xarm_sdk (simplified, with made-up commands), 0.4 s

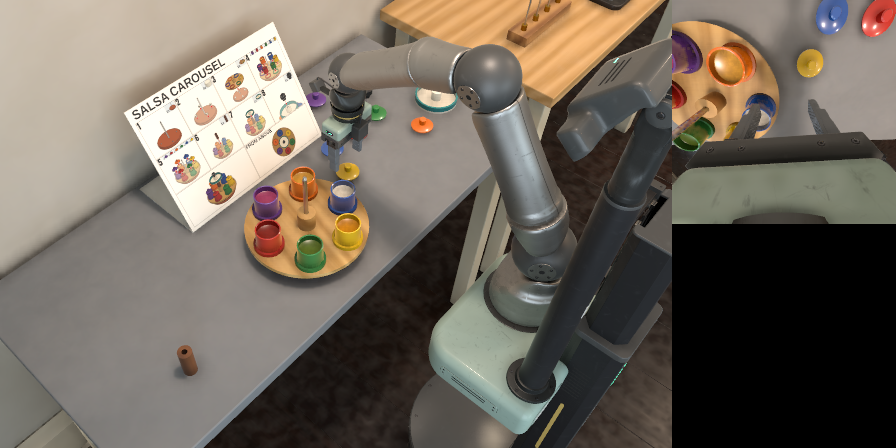R 507 19 136, 0 0 -100, 5 -100 0, 68. Base. Camera -180 816 1203, 42 -47 -78, -74 -67 0
arm.set_servo_cartesian([506.8, 18.7, 136.2, -179.9, -0.2, 3.0])
arm.set_gripper_position(528)
base.move(0.0, 0.0, 0.0)

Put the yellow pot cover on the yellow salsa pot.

arm.set_servo_cartesian([545.0, -32.2, 77.3, -179.9, 0.1, -3.5])
arm.set_gripper_position(280)
base.move(0.0, -0.1, 0.0)
